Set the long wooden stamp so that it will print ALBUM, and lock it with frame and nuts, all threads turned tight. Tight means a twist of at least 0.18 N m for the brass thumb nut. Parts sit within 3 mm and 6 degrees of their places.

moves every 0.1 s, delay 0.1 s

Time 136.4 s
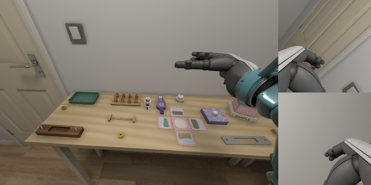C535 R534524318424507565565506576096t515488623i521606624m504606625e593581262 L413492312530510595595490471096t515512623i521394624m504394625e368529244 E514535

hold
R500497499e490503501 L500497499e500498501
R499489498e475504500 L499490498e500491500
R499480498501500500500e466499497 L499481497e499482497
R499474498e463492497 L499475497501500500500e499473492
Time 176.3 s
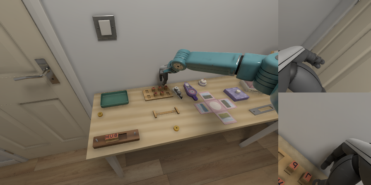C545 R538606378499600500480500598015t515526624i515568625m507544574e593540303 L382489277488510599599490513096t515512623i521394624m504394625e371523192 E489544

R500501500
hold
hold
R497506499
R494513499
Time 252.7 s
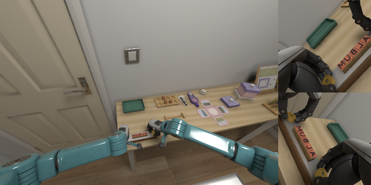C545 R522655320499600500452500588017t515532624i524562625m507565625e596602261 L482655313500600501494501400017t516469624i524438625m506437625e412592262 E489544

R500501500500542500500 L498500500500540500500
R500501500500542500500 L499500500499541500500e481468517
R500500500500542499500 L499500500499541500500m500510496
R500500501500541499500 L499501500499540500500e498456530
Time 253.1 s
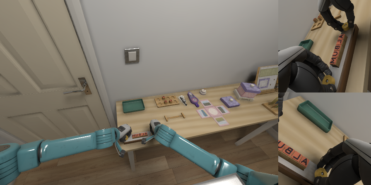C545 R522655320499600500513500599017t515532624i524562625m507564625e577612253 L482655313500600500438500421017t516469624i524438625m506437626e404579268 E489544

R500500500500536499500 L499500500499534500500
R500500500500528499500t502514495i499494498m499493497 L499500500500526500500t499486496i499507498m500508497
Rt501505499i499498500m500497499 L498499501t500495499i500503499m500503499
R500499500501498500500t500499500i500501500m500501500 L499499501500499500500t500501500i500499500m500499500
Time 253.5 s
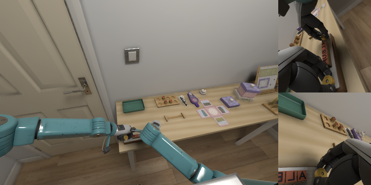C545 R522655320500600500555500584017t515531624i524562625m506564625e564614251 L482655313500600500411500454017t515469624i524438625m506437626e407566277 E489544

R500499500501483500500t500499500 L500499499499485500500t500501500i500499500m500499500
R500499500500471500500t500499500i500502500m500502500 L501499499499472500500t500502500i499498500m500498500
R500499500500460500500t500499500i500502500m500503500e548490508 L500499501500461501500t500502500i500498500m500498500e495546467
R501499500500453500500t499496500i500506500m500506500 L499499502501454501500t500505500i500495500m500495500
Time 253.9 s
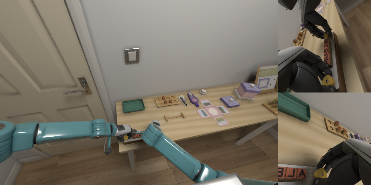C545 R522655320500600500537500593021t516529624i524564625m506566625e570613251 L482655312500600499421500438021t515471624i524436625m506435626e404574272 E489544

R501500500499450501500t499494500i500506500 L500499502501451500500t500505500i500494500m500494499e517540477
R500500499499449501500m500503500 L501500501501450500500m501496499
R500499500500449501500t500497500 L501500501501450500500i500498500e536530490
R501500500500449501500 L501500500501451500500t500501500
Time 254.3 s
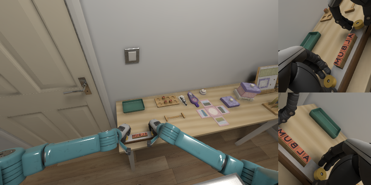C545 R522655320501600500458500591033t515523624i524570625m506571625e597601262 L482655313500600499489499401032t515476624i524429625m506429625e414594261 E489544

R501500500499451501500 L502500500501453501500
R501500501499453501500t500502500i500499500m500499500 L502501500500454501500t500499500i500501500m500501500e547515499
R501500502499457501500t500507500i500493500m500494500 L502501500500457501500t500493500i500507500m500506500
R502500502500460501500t500511500i500489500m500488500 L501501501500461501500t500489500i500511500m500512500
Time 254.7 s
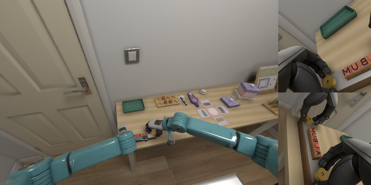C545 R523655320501600500409501541032t515523624i524570625m506571625e604586277 L482655313500600500555500416032t515476624i524430625m506429625e433601259 E489544

R500499501500470501500t500503500i499499500m500499500 L501501500500471500500t500496500i500502500m500501500
R500499501500482501500t501509498i499497499m500497499 L500500500500482500500t501492498i499502499m500502499
R499500500500495500500t501515495i498494497m500495497 L500500499500496501500t502486495i498504498m499504497
R499500500500507500500t501517494i499491497m499492497 L500500500500508501500t502484494i499507497
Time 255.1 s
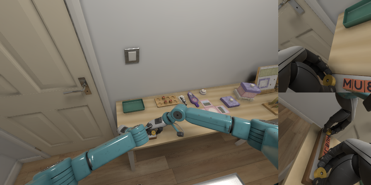C545 R523655320500600500400500506020t516531624i524565625m506566625e602584283 L482655313500600500581500442020t515470624i524435625m507434625e442602259 E489544

R499500499499522500500t501516494i499490497m499491496e506509485 L500500500501522500500t501489497i499508498m500506498e477497502
R499500499499535500500t502516495 L500500500500534500500
R499500499500543500500e502524467 L500499499500542500500t501491498
R498500500501547500500i498492498m500492498 L500499499500546499500
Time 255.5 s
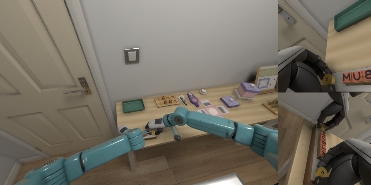C545 R523656320500600499409501542017t514532623i524563625m506564624e604590273 L482655313499600500554501416018t515469624i524435625m506435625e428600259 E489544

R498499500501550500500 L500500499500548499500e453481503
R499499501501551500500 L500500499499549500500
R499500501501552500500 L500500499499549500500
R499500501501552500500 L500500500500548499500e468469513
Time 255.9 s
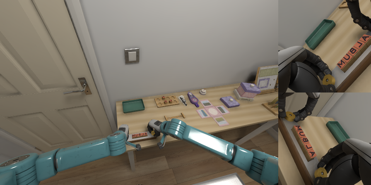C545 R522656320499600499460500592017t514531624i524563625m506564625e592605257 L482656313499600500485500401018t515469624i524436625m507436625e410591261 E489544

R499499500500551499500 L500500500500549499500t500489497i499506498
R499500500500551499500e443519487 L500500500499549499500t501488496
R499500500500545499500e451510497 L500500500499543499500t501486496i499507498m499506498
R499499501501536499500 L501500500499535499500t501484495i499508498m499507498
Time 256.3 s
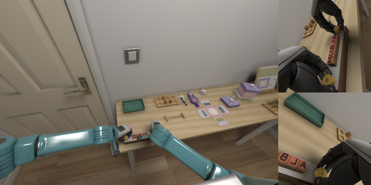C545 R522656320499600500533501594017t514532624i524563625m506564625e570613251 L482656313500600500424500435018t515469624i524436625m506436625e404573272 E489544

R499499500500523500500t502508498i499496499m500496499 L500499501500521499500t500492498i500504499m500504499
R499498500500507500500t500499500i500499500m500499500 L500498501500505500500t500501500i500499500m501500500
R500498500500491499500i500501500m500501500 L501498498499491500500m501499500
R500498500500476500500t500499500i500502500m500502500e529497503 L502499498499477500500t500502500i500498500m500498500
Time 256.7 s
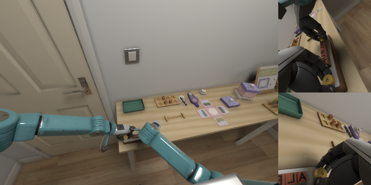C545 R522655320500600500554500584019t514530624i524564625m506564625e565614251 L482655313500600500411500454020t515471624i524435625m506435625e406567276 E489544

R500499499500464500500t500499500i500502500m500503500 L501499500500465500500t500501500i500498500m500497500
R501500499500456500500t500498500i500503500m500503500 L500499501501456501500t500502500i500497500m500497500e501546467
R501500499500451500500t500494500i500505500m500504500 L500499502501452501500t500503500i500497500m500497500
R501500500500449501500e554473523 L501500502501450500500t500504500i500497500
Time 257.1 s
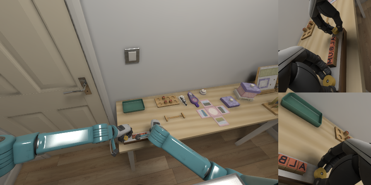C545 R522655320500600500502500600024t514528624i524566625m506568625e585608255 L482655313500600499447499415025t515472624i524433625m507432625e406586264 E489544

R501500500499449501500t501496500i500503500m501502500 L501500501501450500500
R501500500499450500500 L501500500501450500500t501502500m500499500e539527492
R501500500499451500500i500501500 L500500500501452501500t501502500i500499500
R502500501499452501500 L501501500500454501500m500499500
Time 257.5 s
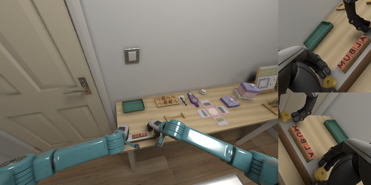C545 R522655320501600500433501574032t515524624i524570625m506570625e602594268 L482655313501600500517500402030t515476624i524430625m507430625e421598259 E489544

R502500502500455501500t500504500i500496500m500495500 L501501500500456501500t500496500i500504500m500504500e546512498
R502500503500459501500t500510500i500490500m500490500 L501501500500459501500t500490500i500510500m500510500
R501500502499466501500t500503500i500499500m500498499 L501501500500465501500t500497500i500501500m500501500
R500500502499477501500t501508498i499497499m500497498 L500501499500477500500t501491498i499503499m500503499
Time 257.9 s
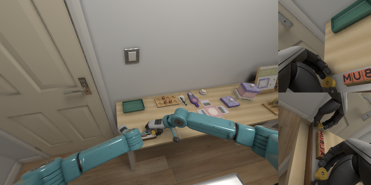C545 R523655320500600500402500520021t515529624i524565626m507565626e603584282 L482655314500600500572500430021t515472624i524436625m507435625e439602258 E489544

R499500501500487500500t501513496i499496498m499495497 L500501500501488500500t502486495i499504498m499505497
R499500500500494500500t501516495i499493498m499493497 Lt502483495i499507498m499508497
Rt501515495i499491498m500491497 Lt502484495i499508498m499508497
Li499509498
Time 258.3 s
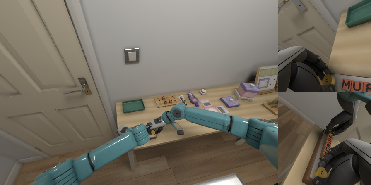C545 R523656320500600500400500503018t516532623i524565625m506565624e601583283 L482656314500600500582500443018t515468623i524435625m506435624e443602258 E489544

hold
R500500499500503500500t501515496 L500500499500502500500m500508497
R500500499500509500500t500511497i499494498m499494498 L500499499500508500500t502484495
R500500499500517500500t500510498i499495499m499495499e506506489 L500499499500517500500e481499502
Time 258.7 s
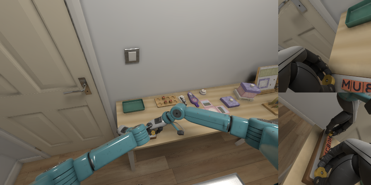C545 R523656320500600499400500506018t515531623i524564625m507564624e602584282 L482656313500600501581500441017t515468623i524436625m506436624e441602258 E489544

R499500499500529499500e507514478 L500500499500529500500
R499500499500540499500t502511497 L500500499499539500500
R499501500500546500500t502512496i499495498m500494497 L500499499499545500500
R499501500501549500500t503515495i499494498m500493497 L499500500500547500500e453484504
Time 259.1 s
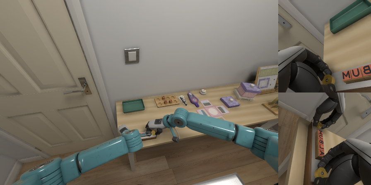C545 R523655320501600499410501543018t514531624i523564625m506564625e604588275 L482656313500600500553500415017t516468623i524435625m506436624e430600259 E489544

R499500500501551500500t503517495i499493498m500492497 L499500500500548500500i498510497
R499500501501552500500 L499500499500549500500
R499500501501551500500 L499500499499549499500e465470511
R499500501500551500500 L499500500499548499500
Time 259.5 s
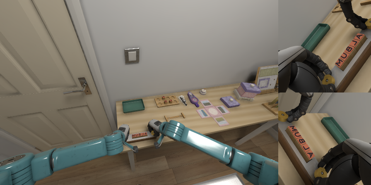C545 R522655320499600500471500596018t514531624i523564625m506564625e590606256 L482655313499600501474501403017t516468623i523436625m506436624e408589262 E489544

R499500501500551500500 L500500501499548499500e483458525
R499500500500548499500e445514491 L500500500499546499500
R499500499500540499500 L499499501500538500500
R499500500500529499500t502511497i499494499m500494498 L499499502500527500500t500489497i499507498m500505498
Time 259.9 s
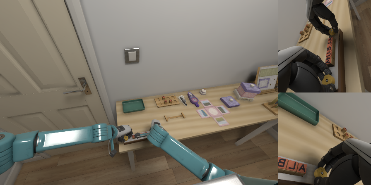C545 R522656320499600500541500591018t515531624i523564625m506564625e568613251 L482656312500600500419500442017t516468623i523436625m506436624e405570274 E489544

R499499500t500503499i500498499m500498499 L499499503500512500500t500497499i500502499m500502499
R499499500500497499500t500499500i500501500m500501500 L500498502500497500500t500501500i500499500m500499500
R500499499500481500500t500499500i500502500m500502500e524498503 L502498499499482500500t500501500i500499500m500499500
R500498499500468500500t500499500i500502500m500502500 L501499499500470500500t500501500i500498500m500498500
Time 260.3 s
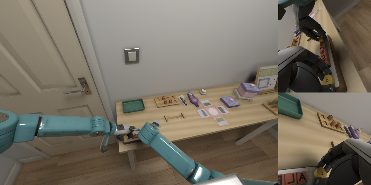C545 R522655320500600500551500586021t515530624i524566625m506565625e568613252 L482655313500600500413500451020t516470624i524435625m505435625e405570274 E489544

R500499499500458500500t500498500i500502500m500502500 L500499501501459501500t500501500i500497500m500497500e497546467
R500500499499452500500t500494500i500504500m500505500 L500499501501453501500t501503500i500496500m500496500
R501500499499450500500i500503500m500505500 L501499502501450500500
R501500500500450501500t500495500i500502500m500503500e550469526 L501500502501450500500t500503500e529534484
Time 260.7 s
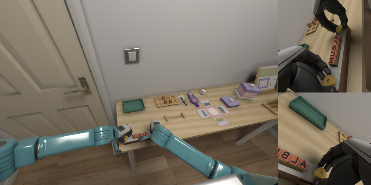C545 R522655320501600500490500600028t515527624i524569625m506569625e589607257 L482655313500600499457499410026t516473624i524431625m505432624e408589262 E489544

R501500501500450501500i500501500 L501500501501450500500t500503500m500499500
R502500501499450501500m500499500 L501500501501451500500i500499500
R501500500499452501500 L501501500500453501500t500501500e545519497
R501500501499454501500t501502500i500498500m500498500 L501501500500454501500t499499501i500501501m501501501
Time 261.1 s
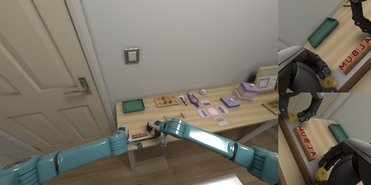C545 R522655320500600500425500566033t515523624i524571625m506571625e603592271 L482655313501600500527500404030t516476624i524430625m505431624e424599259 E489544

R502501503499458500500t501507500i500492500m500493500 L501501500500457501500t499493501i500507501m501506501
R502500503500462500500t500508500i500491500m500491500 L501501500500462501500t500495500m501505500
R500500502500472501500t500504499i500498499m500498499 L500501500500473501500t501494499i500503499m500502499
R499500501500484501500t501507498i499499499m500497498 L500501500500485501500t501489497i499503498m500503498e515499503
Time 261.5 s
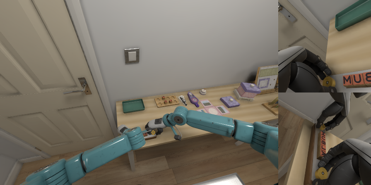C545 R523655320500600500401500513020t515529624i524564626m506565626e602583283 L482655313500600500577500436022t515472625i524435626m507435625e441602258 E489544

R499500500500498500500t501513496i499496498m500496497 L500500499500499500500t501485495i499504497m499505497
R499500499499510500500t501514496m500494498 L500500500500511500500t501490497i499503499m500504499
R499500499499524500500t501514496i499492498m500492498e506512481 L500499500500524500500t501490497i500506498m500506498
R499500499500536500500t501514496m500491497 L500499499500535500500t500490497
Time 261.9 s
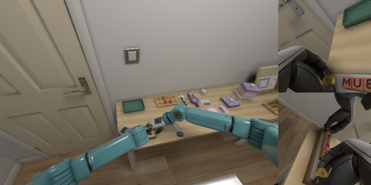C545 R523655320500600499401500516018t515532623i523564624m506565624e603585280 L482655313500600500574500433018t516468623i523435625m506435624e437602258 E489544

R499500499500544500500 L500500499500543500500i499507498m500507498e455491501
R499500499500548500500t502515495i499493498m499491497e491533461 L500500499500547500500t500489497
R499500500501550500500t502516495 L499499500500548499500t500487496i499507498m499508497
R499500501501551500500 L499499499500548499500t500486495e457476505
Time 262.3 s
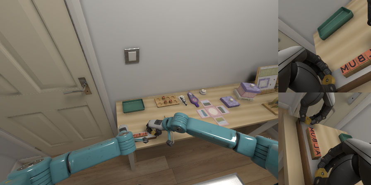C545 R522656320500600499431501573017t515532623i523562624m506565624e600598264 L482656313499600500518500402018t516468624i523436624m506436624e417596259 E489544

R499500501501551499500 L500500499500548499500t500484495i499508498
R500500501501551499500 L500500500499548499500m500508497
R500500501500551499500e446525480 L499500500499549500500e478462522
R500500500500550500500 L499500500499548500500
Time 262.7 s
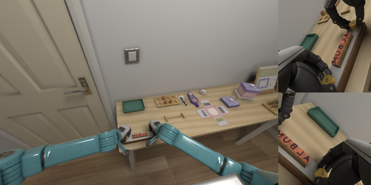C545 R522656320499600500499500600017t515532623i523562624m506564625e580611253 L482656313500600500449500414017t516468623i523436625m506436624e405583265 E489544

R499500500500544499500e452511497 L499500501499542499500
R499500500500535499500t502514496m500493498 L499499501500533499500t500487496i499507498e512451536
R500499500500519499500t501506498i500498499m500497499 L499499503500517500500t500494498i500503499m500503499
R500498500500503500500t500499500i500501500m500501500 L499498503500501500500t500501500i500499500m500499500
